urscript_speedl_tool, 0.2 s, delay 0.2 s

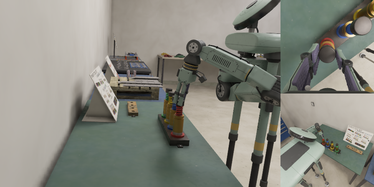R 200 279 1151, -17 98 12, 58 0 81, 37. Base. Camera 485, 1 22 98, 100 -5 0

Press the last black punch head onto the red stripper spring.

speedl(in_tool([0.003, 0.001, -0.023, 0.00, 0.00, 0.00]), a=5)
rq_move(197)
set_base([0.000, 0.000, 0.00])
